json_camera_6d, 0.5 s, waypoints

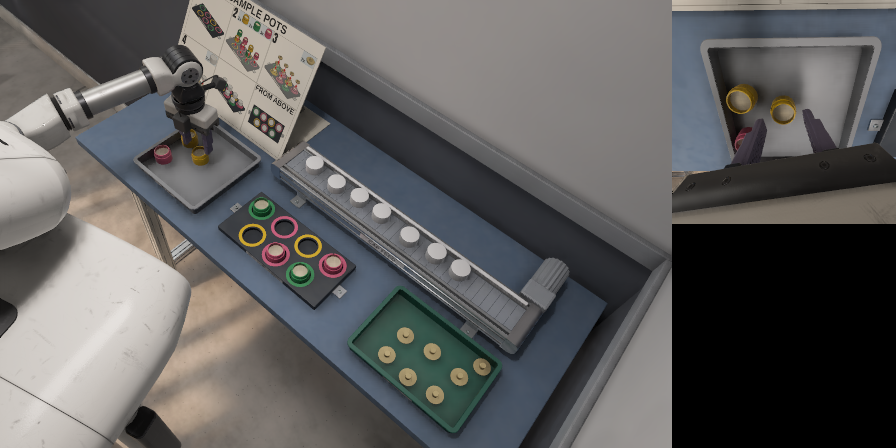R -326 -190 1245, -8 57 82, 88 43 -21, 50. Base. Camera 1004, 8 -57 -82
{"arm": {"position": [-0.326, -0.190, 1.245], "rotation": [0.474, -0.703, 0.531, 0.877, 0.429, -0.215], "gripper": 0.050}, "base": [0.000, 0.000, 0.000]}

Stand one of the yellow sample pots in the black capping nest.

{"arm": {"position": [-0.328, -0.172, 1.272], "rotation": [0.474, -0.703, 0.531, 0.877, 0.429, -0.215], "gripper": 0.050}, "base": [0.000, 0.000, 0.000]}
